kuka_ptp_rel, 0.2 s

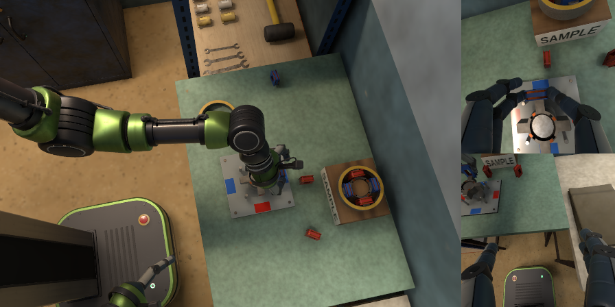R joints 2 -42 130 49 -61 59, 340 -154 129, 64 0 -77, 0 -100 0, 126, tips 0 -75 146, 12 74 147, -12 74 147. L joints -11 15 80 32 -75 74, 640 77 82, 46 7 -88, -21 -96 -19, 32, tips 0 22 146, 12 -33 146, -12 -23 149. Torso joints 772. Base. Camera 468 -118 982, 6 28 -96, 98 -20 0

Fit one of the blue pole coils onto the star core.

R: PTP_REL {A1 0.05, A2 0.04, A3 -0.03, A4 0.01, A5 -0.06, A6 -0.01}
L: PTP_REL {A1 -0.02, A2 0.20, A3 -1.48, A4 0.20, A5 1.09, A6 -0.69}
L: GRIP(17.8)
